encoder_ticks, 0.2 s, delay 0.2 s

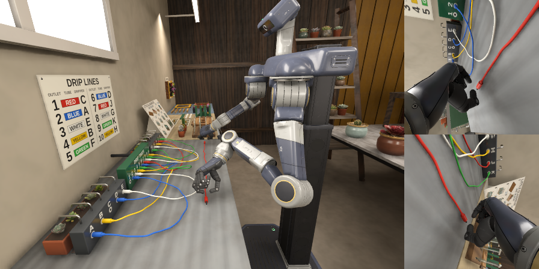R joints 96 66 -130 121 -9 -73 44, 358 -411 30, 1 -66 -75, 100 0 1, 9, tips 18 30 106, 18 64 108, 6 43 74, -10 40 66, -21 39 59. L joints 73 27 -124 118 -31 -107 33, 354 234 30, -3 65 -76, -100 -6 0, 9, tips 18 -30 106, 18 -64 107, 6 -43 74, -10 -40 66, -22 -39 59. Torso joints 560. Base. Camera 346 845 458, 3 -95 -30, -100 -2 -4
3138,2796,569,3420,1948,1216,2545,9,18,30,106,18,64,108,6,43,74,-10,40,66,-21,39,59,2884,2359,637,3390,1691,836,2427,9,18,-30,106,18,-64,107,6,-43,74,-10,-40,66,-22,-39,59,560,0,0,2048

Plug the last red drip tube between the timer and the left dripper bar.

3138,2796,569,3421,1948,1216,2545,9,18,30,106,17,64,108,6,43,75,-10,40,66,-22,39,59,2884,2359,635,3391,1691,835,2428,9,18,-30,106,18,-65,107,6,-43,74,-10,-41,66,-21,-40,59,560,1,0,2048
